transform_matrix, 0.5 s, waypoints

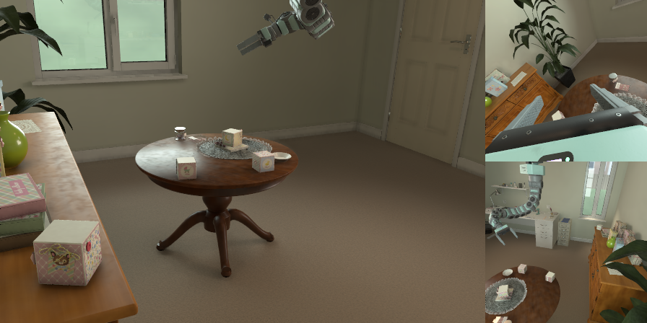R 533 -404 1050, 80 34 -50, 22 -94 -28, 110. Base. Camera -234 1564 1233, 34 -88 -33, -93 -36 3
matrix: 0.563 0.219 0.797 0.533 -0.110 -0.936 0.335 -0.404 0.819 -0.276 -0.503 1.050; gripper: 0.110
base: 0.000 0.000 0.000

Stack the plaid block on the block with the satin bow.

matrix: 0.563 0.219 0.797 0.532 -0.110 -0.936 0.335 -0.405 0.819 -0.276 -0.503 0.926
